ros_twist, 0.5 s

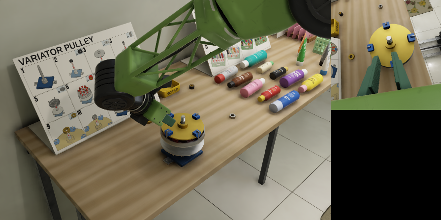R 937 51 935, -11 -66 -74, -99 16 0, 25. Base. Camera 486 640 1495, 50 -64 -58, -79 -62 0

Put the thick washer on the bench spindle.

twist: {linear: {x: 0.174, y: -0.102, z: -0.051}, angular: {x: 0.72, y: -0.12, z: 0.00}}
gripper: {position: 0.035}
cmd_vel: {linear: {x: 0.000, y: 0.000}, angular: {z: 0.000}}
